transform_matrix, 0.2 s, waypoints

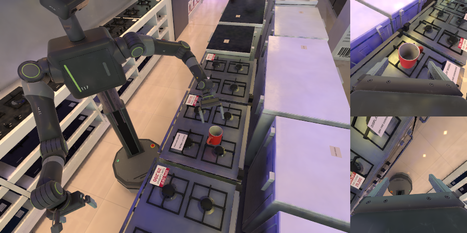R 640 -233 198, 0 0 -100, 0 -100 0, 110. L 435 523 128, 75 -19 -63, -24 -97 0, 110. Camera 998 91 953, -63 22 -75, 42 90 -8
right matrix: 1.000 0.001 -0.002 0.640 0.001 -1.000 -0.002 -0.233 -0.002 0.002 -1.000 0.198; gripper: 0.110
left matrix: 0.613 -0.241 0.753 0.435 -0.148 -0.971 -0.190 0.523 0.776 0.005 -0.630 0.128; gripper: 0.110

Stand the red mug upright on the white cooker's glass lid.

right matrix: 1.000 0.001 -0.001 0.641 0.001 -1.000 -0.002 -0.234 -0.002 0.002 -1.000 0.198
left matrix: 0.611 -0.243 0.753 0.415 -0.149 -0.970 -0.192 0.528 0.777 0.005 -0.629 0.151
